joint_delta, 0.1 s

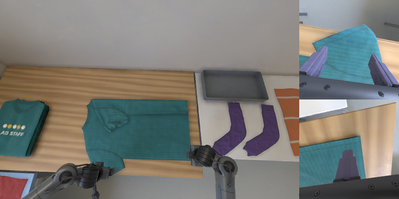R joints -30 0 11 118 -73 -85 -27, 211 -231 71, 0 0 -100, -100 1 0, 0. L joints -33 49 -26 127 -48 -64 96, 119 243 72, 0 0 -100, 0 100 0, 88. Torso joints 592. Base. Head 2 69. Camera 216 2 899, 36 1 -93, 3 -100 0

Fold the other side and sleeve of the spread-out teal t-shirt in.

R498510493499505506507540 L515526468500524512537460 B500500500
